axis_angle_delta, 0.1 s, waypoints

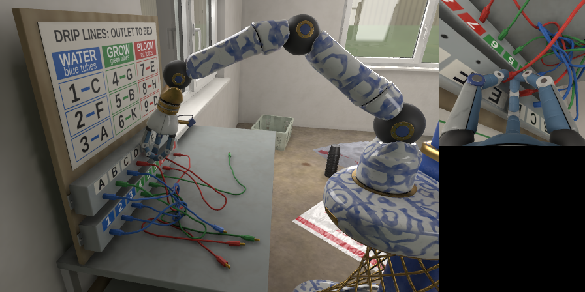R 685 -192 171, 33 -13 -94, 13 99 -10, 7, tips 0 -14 146, 8 9 145, -3 8 142. Base. Camera 633 582 529, -17 -90 -40, -98 18 0

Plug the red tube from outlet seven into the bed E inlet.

position: 0.8 -0.3 0.2; rotation: -0.39 -0.92 0.03 2.8; gripper: 1.2; thumb: 0.0 2.2 -1.4; index: -2.4 -1.9 -2.0; middle: 1.6 -1.5 -1.5
base: 0.0 0.0 0.0
